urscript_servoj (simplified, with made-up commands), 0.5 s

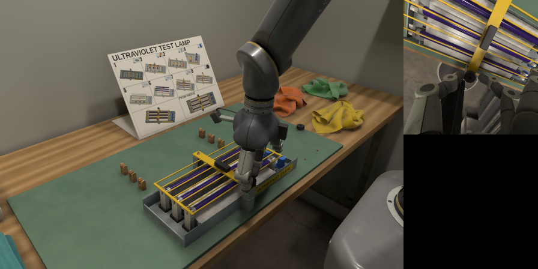R joints -25 11 -27 139 -1 35 56, 403 -13 113, 1 -2 -100, 29 -96 3, 33, tips 0 -29 176, 30 124 157, 0 27 178, -30 124 157. Torso joints 799. Base. Camera 82 494 565, 60 -63 -50, -72 -69 1
servoj([-0.4315, 0.1987, -0.4725, 2.4335, -0.0212, 0.6061, 0.9717])
rq_move(199)
set_thumb([0.000, -0.029, 0.176])
set_index([0.030, 0.124, 0.157])
set_middle([0.000, 0.027, 0.178])
set_ring([-0.030, 0.124, 0.157])
set_torso([0.799])
set_base([0.000, 0.000, 0.0000])

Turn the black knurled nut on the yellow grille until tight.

servoj([-0.3234, 0.1849, -0.3633, 2.4426, -0.0474, 0.5845, 0.4370])
rq_move(218)
set_thumb([0.000, -0.025, 0.175])
set_index([0.030, 0.124, 0.158])
set_middle([0.000, 0.021, 0.176])
set_ring([-0.030, 0.124, 0.158])
set_base([0.000, 0.000, 0.0002])
